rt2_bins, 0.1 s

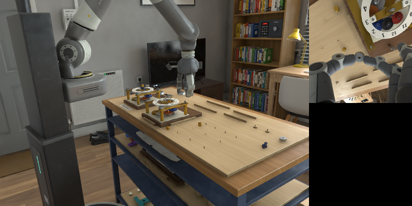R 480 -264 149, 0 0 -100, 63 78 0, 16, tips 0 -23 159, 30 95 176, 0 16 160, -30 94 176. Base. Camera -375 -1000 461, 63 72 -30, 74 -67 -5

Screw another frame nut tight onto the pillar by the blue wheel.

0 131 137 124 128 129 133 253 128 128 128 128 128 128 128 128 128 128 128 128 128 128 128
